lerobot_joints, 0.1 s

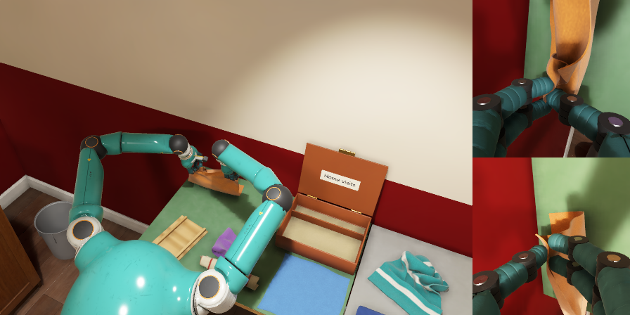R joints 145 49 -93 88 88 -75 -109, 645 -37 168, 48 0 -88, -88 0 -48, 0, tips 0 -11 147, 12 6 148, -12 4 147. L joints 137 65 -92 100 -98 72 -108, 644 140 131, 49 0 -87, -87 -9 -48, 0, tips 0 4 145, 12 -6 146, -12 -6 147. Torso joints 298. Base. Camera -461 -559 1336, 68 32 -66, 43 -90 0
{"right_j1.pos": 144.8, "right_j2.pos": 48.8, "right_j3.pos": -93.4, "right_j4.pos": 87.6, "right_j5.pos": 88.1, "right_j6.pos": -75.3, "right_j7.pos": -109.0, "right_grip.pos": 0, "right_thumb_x.pos": 0.0, "right_thumb_y.pos": -11.1, "right_thumb_z.pos": 146.6, "right_index_x.pos": 11.5, "right_index_y.pos": 5.6, "right_index_z.pos": 147.5, "right_middle_x.pos": -11.5, "right_middle_y.pos": 4.3, "right_middle_z.pos": 147.5, "left_j1.pos": 137.4, "left_j2.pos": 65.0, "left_j3.pos": -91.8, "left_j4.pos": 99.6, "left_j5.pos": -97.7, "left_j6.pos": 72.1, "left_j7.pos": -107.6, "left_grip.pos": 0, "left_thumb_x.pos": 0.0, "left_thumb_y.pos": 4.2, "left_thumb_z.pos": 144.8, "left_index_x.pos": 11.5, "left_index_y.pos": -6.2, "left_index_z.pos": 145.7, "left_middle_x.pos": -11.5, "left_middle_y.pos": -6.3, "left_middle_z.pos": 146.5, "t1.pos": 297.8, "forward.pos": 0.0, "left.pos": 0.0, "turn_left.pos": 0.0}

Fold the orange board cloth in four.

{"right_j1.pos": 144.0, "right_j2.pos": 50.1, "right_j3.pos": -94.9, "right_j4.pos": 94.2, "right_j5.pos": 87.3, "right_j6.pos": -73.9, "right_j7.pos": -103.6, "right_grip.pos": 0, "right_thumb_x.pos": 0.0, "right_thumb_y.pos": 10.5, "right_thumb_z.pos": 135.8, "right_index_x.pos": 11.5, "right_index_y.pos": -11.1, "right_index_z.pos": 139.4, "right_middle_x.pos": -11.5, "right_middle_y.pos": -12.0, "right_middle_z.pos": 139.1, "left_j1.pos": 135.6, "left_j2.pos": 66.4, "left_j3.pos": -92.4, "left_j4.pos": 104.8, "left_j5.pos": -99.4, "left_j6.pos": 71.2, "left_j7.pos": -103.6, "left_grip.pos": 0, "left_thumb_x.pos": 0.0, "left_thumb_y.pos": -12.2, "left_thumb_z.pos": 135.9, "left_index_x.pos": 11.5, "left_index_y.pos": 5.2, "left_index_z.pos": 140.2, "left_middle_x.pos": -11.5, "left_middle_y.pos": 7.4, "left_middle_z.pos": 140.0, "t1.pos": 299.2, "forward.pos": -0.1, "left.pos": -0.1, "turn_left.pos": 0.0}
